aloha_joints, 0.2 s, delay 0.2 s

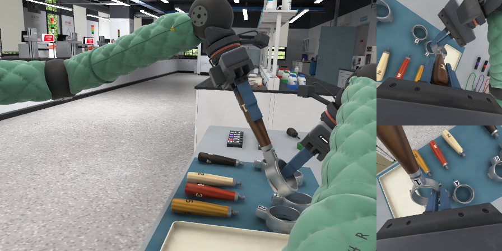R joints 77 20 -57 63 -78 103 101, 937 -40 996, -32 49 -81, 83 56 1, 7. L joints 88 31 -70 94 -93 79 -139, 873 4 1101, 26 -42 -87, -40 -87 30, 29. Torso joints 590. Camera 492 -493 1218, 43 88 -22, 90 -43 3
[1.531, 0.544, -1.225, 1.639, -1.626, 1.380, -2.426, 0.26, 1.336, 0.343, -1.003, 1.099, -1.366, 1.789, 1.765, 0.06, 0.590]

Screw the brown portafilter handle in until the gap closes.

[1.534, 0.543, -1.229, 1.638, -1.622, 1.380, -2.851, 0.40, 1.337, 0.342, -1.002, 1.095, -1.362, 1.793, 1.767, 0.00, 0.590]
